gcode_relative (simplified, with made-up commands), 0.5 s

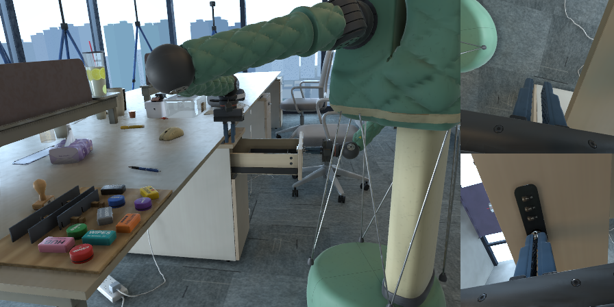R 450 -250 605, 87 49 0, 0 0 -100, 4. L 474 314 791, -4 7 -100, 87 49 0, 14. Base. Camera -412 1295 1140, 64 -71 -29, -75 -66 -5

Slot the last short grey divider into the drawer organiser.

T1 G91 G1 X-0.1 Y0.4 Z0.2 A0.0 B0.0 C0.0 S0.1
T2 G91 G1 X-20.8 Y150.8 Z24.2 A1.0 B0.6 C0.0 S13.7
